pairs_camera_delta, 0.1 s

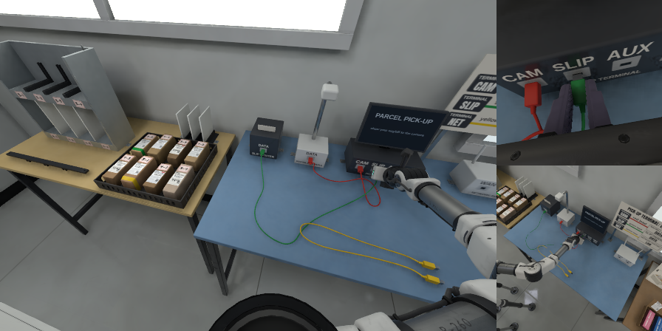R 513 30 794, 20 -5 98, 96 18 -19, 17. Base. Camera 626, 0 -72 -69

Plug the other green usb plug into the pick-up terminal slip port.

position x=+2 y=-5 z=+5 grip=-8 | base forward=+0 left=+0 turn_left=+0.0
